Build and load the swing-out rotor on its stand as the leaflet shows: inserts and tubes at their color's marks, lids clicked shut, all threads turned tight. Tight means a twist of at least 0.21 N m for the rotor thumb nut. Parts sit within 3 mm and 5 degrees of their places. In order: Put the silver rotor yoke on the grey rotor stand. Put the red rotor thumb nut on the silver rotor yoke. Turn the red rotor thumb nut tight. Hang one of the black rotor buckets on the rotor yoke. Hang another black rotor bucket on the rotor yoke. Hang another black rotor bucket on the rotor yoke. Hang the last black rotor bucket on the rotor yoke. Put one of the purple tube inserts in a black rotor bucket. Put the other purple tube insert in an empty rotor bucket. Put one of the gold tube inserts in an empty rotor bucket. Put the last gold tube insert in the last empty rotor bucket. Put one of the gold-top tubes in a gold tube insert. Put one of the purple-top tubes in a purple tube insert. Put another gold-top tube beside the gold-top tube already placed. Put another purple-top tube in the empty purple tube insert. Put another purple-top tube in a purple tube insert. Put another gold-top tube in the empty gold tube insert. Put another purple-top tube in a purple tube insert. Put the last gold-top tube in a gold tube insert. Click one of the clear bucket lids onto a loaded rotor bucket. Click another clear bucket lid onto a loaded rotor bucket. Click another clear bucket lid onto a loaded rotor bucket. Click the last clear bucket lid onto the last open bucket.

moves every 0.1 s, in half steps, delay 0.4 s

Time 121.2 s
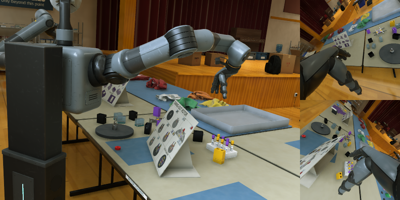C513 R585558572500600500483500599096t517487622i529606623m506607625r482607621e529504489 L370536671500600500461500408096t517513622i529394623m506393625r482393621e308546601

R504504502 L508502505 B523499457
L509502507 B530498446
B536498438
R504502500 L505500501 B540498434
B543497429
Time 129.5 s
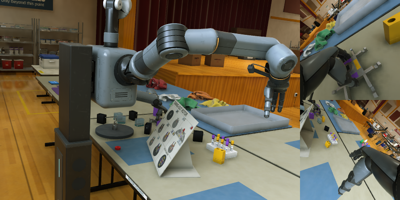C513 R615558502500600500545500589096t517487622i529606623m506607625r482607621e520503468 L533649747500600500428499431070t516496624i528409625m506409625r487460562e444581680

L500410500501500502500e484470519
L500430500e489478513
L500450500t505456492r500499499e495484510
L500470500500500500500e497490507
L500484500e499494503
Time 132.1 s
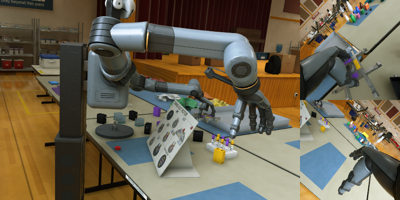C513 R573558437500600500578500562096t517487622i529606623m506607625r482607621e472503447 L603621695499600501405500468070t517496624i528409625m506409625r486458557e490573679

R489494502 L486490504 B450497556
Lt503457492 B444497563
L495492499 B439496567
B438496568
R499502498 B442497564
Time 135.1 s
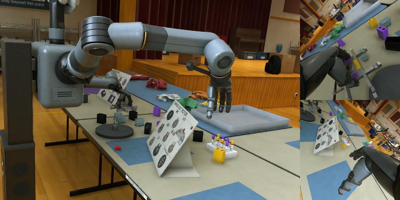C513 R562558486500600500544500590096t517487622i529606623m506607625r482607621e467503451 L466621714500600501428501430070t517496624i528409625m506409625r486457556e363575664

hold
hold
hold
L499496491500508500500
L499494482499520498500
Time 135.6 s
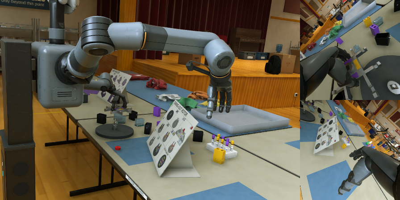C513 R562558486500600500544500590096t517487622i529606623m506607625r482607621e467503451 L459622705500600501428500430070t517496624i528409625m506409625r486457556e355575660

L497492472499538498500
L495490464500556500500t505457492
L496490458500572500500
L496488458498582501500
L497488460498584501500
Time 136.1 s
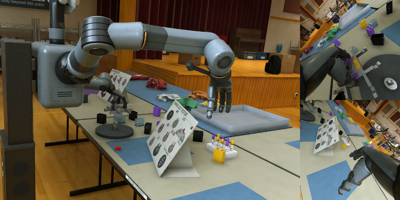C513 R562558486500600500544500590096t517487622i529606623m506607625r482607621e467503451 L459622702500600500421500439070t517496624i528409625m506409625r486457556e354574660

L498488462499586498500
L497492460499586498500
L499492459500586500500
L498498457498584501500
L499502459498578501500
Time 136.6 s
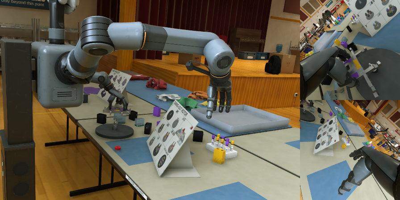C513 R562558486500600500544500590096t517487622i529606623m506607625r482607621e467503451 L458620690499600500401499513070t518496624i528409625m506409625r486457556e351558667

L499508463498566501500
L499512471498550501500
L498512478498534501500
L497510488500520500500
L499504494500510500500
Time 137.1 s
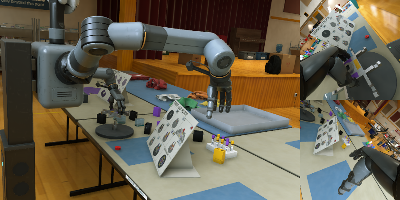C513 R562558486500600500544500590096t517487622i529606623m506607625r482607621e467503451 L457620681499600501431498572070t518496624i528409625m506409625r486457556e360561670

hold
hold
hold
hold
L498500501502500499500
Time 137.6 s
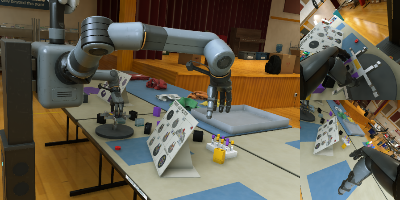C513 R562558486500600500544500590096t517487622i529606623m506607625r482607621e467503451 L457624677499600501450499587070t518496624i528409625m506409625r486457556e366564670

L499508503
L499520503502502499500
L500528500
L499532498
L499530498t503457492
L499520498
L500510500
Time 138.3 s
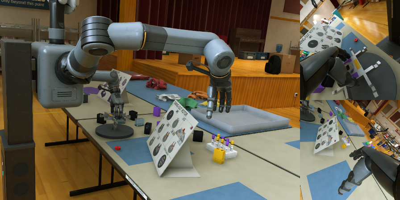C513 R562558486500600500544500590096t517487622i529606623m506607625r482607621e467503451 L457626677499600502451498587070t518496624i528409625m506409625r486457556e367565670

L500504500
hold
hold
hold
hold
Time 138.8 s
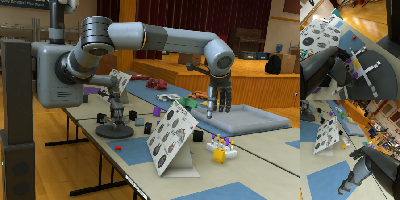C513 R562558486500600500544500590096t517487622i529606623m506607625r482607621e467503451 L457634677499600502451498587070t517496624i528409625m506409625r486457556e368568669

L499502498
L499508498
L499510498
L500508500
L500504500
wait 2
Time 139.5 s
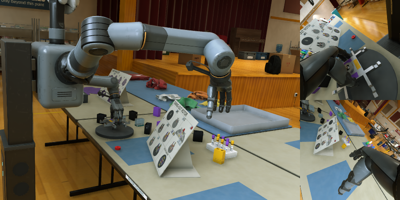C513 R562558486500600500544500590096t517487622i529606623m506607625r482607621e467503451 L457635677499600502451498587070t517496624i528409625m506409625r486457556e368569668

L499498498500492500500
L499498498500484500500
L499498498500482500500
L500496500500486500500
hold
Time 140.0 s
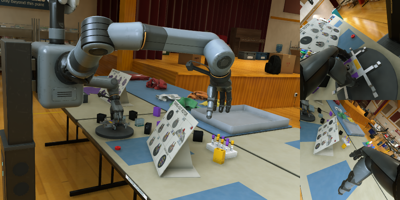C513 R562558486500600500544500590096t517487622i529606623m506607625r482607621e467503451 L457637677499600502450498587070t517496624i528409625m506409625r486457556e368570668

hold
L500496500500498500500
hold
hold
L500498500502506499500
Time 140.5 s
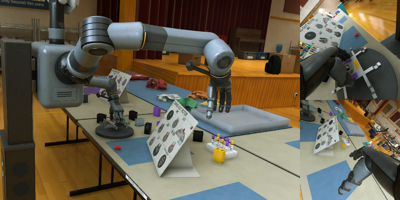C513 R562558486500600500544500590096t517487622i529606623m506607625r482607621e467503451 L457637677499600502441498581070t515496624i528410625m506409625r486457556e366570667

L500498500502512499500
L500496500500512500500
L500498500498510501500
hold
hold
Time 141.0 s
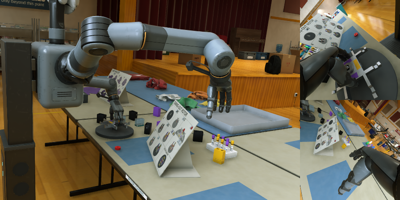C513 R562558486500600500544500590096t517487622i529606623m506607625r482607621e467503451 L457637677499600502444498582070t516496624i528409625m506409625r486457556e366570668

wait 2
L499500498t502477499i499511500m500511499
Lt500499500i500500501m500501500
Lt500501500i500499500m500499500
Lt500501500i500499500m500498500
Lt500501500i500498500m500498500
Lt500501500i500497500m500497500
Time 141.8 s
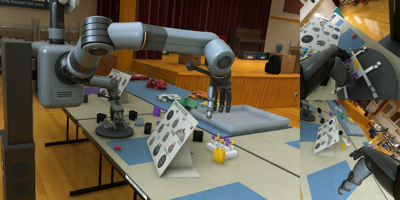C513 R562558486500600500544500590096t517487622i529606623m506607625r482607621e467503451 L457637677499600502448498586071t516497624i528409625m506409625r486457556e368570668

Lt501508500i501492500m500492500r500502504
Li501494500m500494500r500503506
Lt501505500r500502507
Lr500501506
Lt500499500r500500504
L500498500r500500503
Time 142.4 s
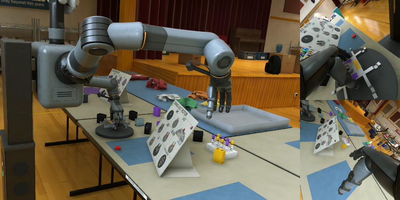C513 R562558486500600500544500590096t517487622i529606623m506607625r482607621e467503451 L457637677499600502448498586087t516505624i528401625m506402625r487458558e368570668

hold
L500498500
L500490500
L500478500
L501468497
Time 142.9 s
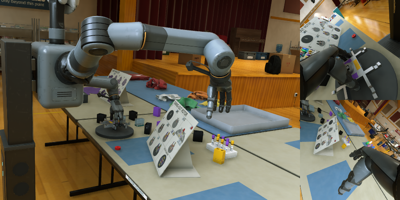C513 R562558486500600500544500590096t517487622i529606623m506607625r482607621e467503451 L457637677499600502448498586090t517506624i528400625m506400625r487460566e368570668

L501462490500496500500
L505462469500484500500
L511474440500470500500e464482498
L517486415500456500500e457488491
L519496400500442500500e455500483
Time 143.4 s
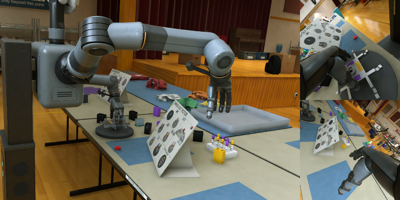C513 R562558486500600500544500590096t517487622i529606623m506607625r482607621e467503451 L457631676499600502448498585090t517506624i528400625m506400625r487460566e367568669

L519502395500432500500e458514476
L519506395499430498500e468542463
L520506397499432498500e480578444
L520510397501430497500
L521514399501430497500
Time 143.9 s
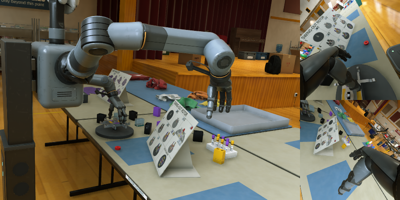C513 R562558485500600500544500590096t517487622i529606623m506607625r482607621e467503451 L462627653497600502415497553090t517507624i528400625m506400625r487460567e356566666

L522516401501436497500
L521520406502444499500
L517524420502458499500
L512522439502472499500
L507518461502484499500
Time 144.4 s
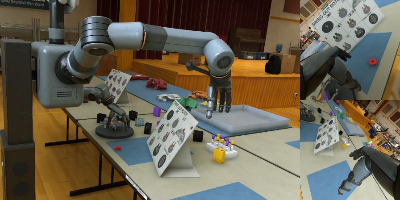C513 R561558486500600500544500590096t517487622i529606623m506607625r482607621e467503451 L466629628499600500400499498090t517507624i528400625m506400625r487460567e355586650

L504512479500492500500
L501506490
hold
L500502500500500500500
hold
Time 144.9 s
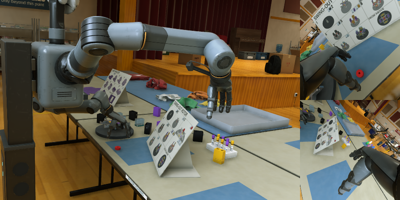C513 R562558485500600500544500590096t517487622i529606623m506607625r482607621e467503451 L470634612500600501405500468090t517507624i528400625m506400625r487460567e361602629

L498504501t500495500i500503500m500504500
L498514501t500490500i499509500m500510500
L498528501t500488500i499510500m500512500
L498542501t500489500i499509499m500512500
L498548501t500489500i499509500m500512500
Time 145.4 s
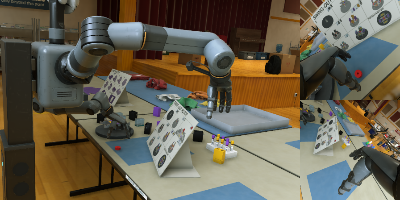C513 R562558485500600500544500590096t517487622i529606623m506607625r482607621e467503451 L470635611500600500405500467088t517505624i528401625m506401625r487460567e362602628

L499548498t500488500i499510500m500511500
L499538498i499511500m500505500
L500526500t500498500i500504500m500504500
L500516500t500498500i500504500
Lt500495499i500503499m500505499r500500499
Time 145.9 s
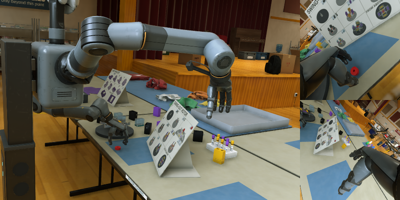C513 R562558485500600500544500590096t517487622i529606623m506607625r482607621e467503451 L470645611500600500405500467056t517489624i527415625m506418625r487460567e360602627

Lt500500499i500502500m500501500r500500501
Lt499500500r500500501
Lt500502500
Lt500496501i500504500m500505500
Lt500490500i499510500m500510500
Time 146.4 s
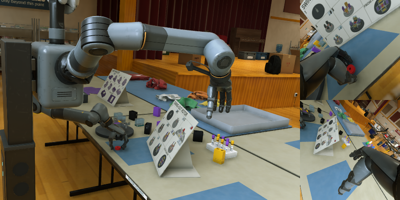C513 R562558485500600500544500590096t517487622i529606623m506607625r482607621e467503451 L470650611500600500405500467040t517481623i526425624m506425624r487460566e359602626

Lt500488500i499513500m500512500
Lt500488500i499513500m500512500
Lt500502500i500504500m500500499
Lt501487497i500506498m500506497r500500498
Lt503470489i499512494m500512493r500500497
Lt504464485i499516493m500516493
